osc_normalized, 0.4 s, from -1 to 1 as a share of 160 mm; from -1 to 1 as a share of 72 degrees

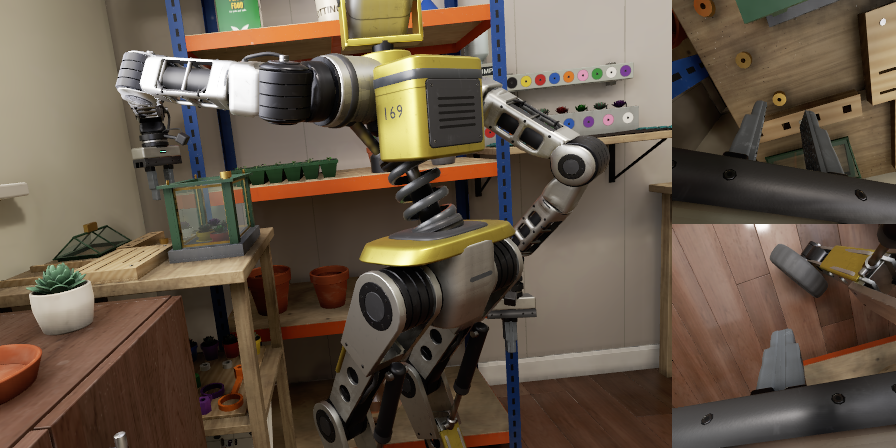R -24 -270 528, -9 11 -99, 64 77 3, 0. L 574 302 962, 0 0 -100, -40 92 0, 35. Base. Camera -625 618 1033, 81 -57 -17, -59 -80 -10

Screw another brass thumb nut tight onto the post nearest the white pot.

[0.000, 0.000, 0.000, 0.000, 0.000, 0.000, 1.00, 0.128, 0.054, -0.320, 0.002, 0.001, 0.220, 0.36, 0.000, 0.000, 0.000]
